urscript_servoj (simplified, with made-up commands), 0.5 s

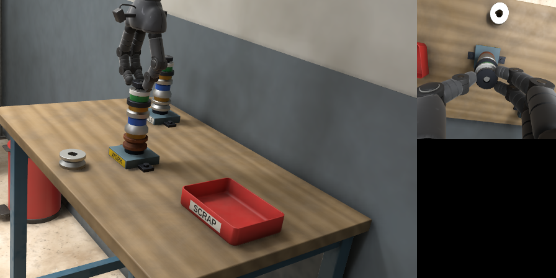R joints 138 -1 -122 86 -61 50 74, 741 162 202, 0 0 -100, -23 97 0, 30, tips 0 -28 176, 15 24 177, -15 25 178. Torso joints 448. Camera 303 -885 497, 49 80 -35, 87 -47 14
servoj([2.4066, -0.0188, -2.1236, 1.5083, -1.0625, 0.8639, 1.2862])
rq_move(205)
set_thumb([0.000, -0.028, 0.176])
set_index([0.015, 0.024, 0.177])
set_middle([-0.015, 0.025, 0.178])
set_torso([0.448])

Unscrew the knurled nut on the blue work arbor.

servoj([2.5159, -0.0735, -2.2957, 1.5470, -0.7598, 0.9552, 0.3338])
rq_move(230)
set_thumb([0.000, -0.016, 0.172])
set_index([0.015, 0.019, 0.175])
set_middle([-0.015, 0.019, 0.176])
